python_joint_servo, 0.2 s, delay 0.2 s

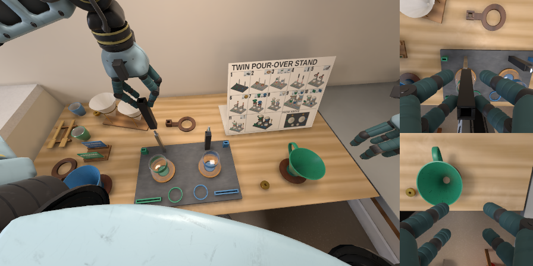R joints 115 90 -95 120 100 -107 104, 361 -381 1020, 0 0 -100, 30 -95 0, 40, tips 19 -28 131, 19 28 131, -19 29 131, -19 -28 131. L joints 123 62 -94 123 -64 102 -9, 360 215 1075, 2 0 -100, 30 -95 0, 30, tips 18 23 131, 19 -23 131, -19 -17 132, -19 17 132. Torso joints 649. Base. Head 12 57. Camera 120 14 1335, 53 11 -84, 20 -98 0
right.servo_j([2.010, 1.563, -1.664, 2.092, 1.752, -1.862, 1.822])
right.gripper.move(0.040)
right.move_thumb(0.019, -0.028, 0.131)
right.move_index(0.019, 0.028, 0.131)
right.move_middle(-0.019, 0.029, 0.131)
right.move_ring(-0.019, -0.028, 0.131)
left.servo_j([2.141, 1.086, -1.636, 2.145, -1.121, 1.785, -0.165])
left.gripper.move(0.030)
left.move_thumb(0.018, 0.023, 0.131)
left.move_index(0.019, -0.023, 0.131)
left.move_middle(-0.019, -0.017, 0.132)
left.move_ring(-0.019, 0.017, 0.132)
torso.move(0.649)
base.move(0.000, 0.000, 0.000)
head.move(0.202, 1.001)

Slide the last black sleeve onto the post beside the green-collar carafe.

right.servo_j([2.010, 1.563, -1.664, 2.093, 1.751, -1.862, 1.822])
left.servo_j([2.135, 1.104, -1.634, 2.171, -1.109, 1.783, -0.163])
left.move_middle(-0.019, -0.014, 0.131)
left.move_ring(-0.019, 0.014, 0.131)
